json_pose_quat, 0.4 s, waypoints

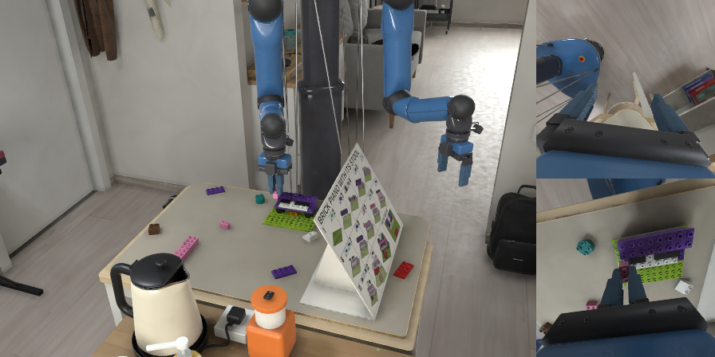R 323 -244 96, 0 0 -100, 48 88 0, 14. L 406 301 125, 0 0 -100, 98 20 1, 94. Base. Camera 1739 -419 938, -87 9 -49, 14 99 -6
{"right": {"position": [0.323, -0.244, 0.096], "rotation": [0.001, 0.247, 0.969, -0.001], "gripper": 0.014}, "left": {"position": [0.406, 0.301, 0.125], "rotation": [0.001, 0.631, 0.776, 0.003], "gripper": 0.094}, "base": [0.000, 0.000, 0.000]}

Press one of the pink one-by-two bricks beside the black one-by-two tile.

{"right": {"position": [0.325, -0.244, 0.083], "gripper": 0.000}}
